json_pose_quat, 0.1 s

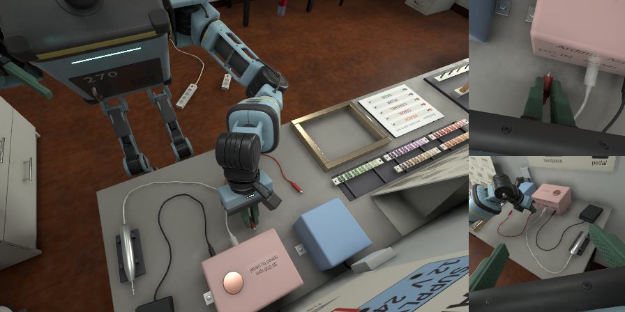R 433 -144 313, 67 58 -46, 64 -77 -3, 110. L 679 187 46, 40 1 -91, 2 -100 0, 11. Base. Camera 808 72 595, -48 24 -84, 41 91 2
{"right": {"position": [0.433, -0.144, 0.313], "rotation": [0.189, -0.805, -0.285, -0.484], "gripper": 0.110}, "left": {"position": [0.679, 0.187, 0.046], "rotation": [0.003, -0.978, -0.007, -0.207], "gripper": 0.011}, "base": [0.000, 0.000, 0.000]}

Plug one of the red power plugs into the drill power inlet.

{"left": {"position": [0.684, 0.188, 0.046], "rotation": [0.003, -0.978, -0.007, -0.206], "gripper": 0.000}}
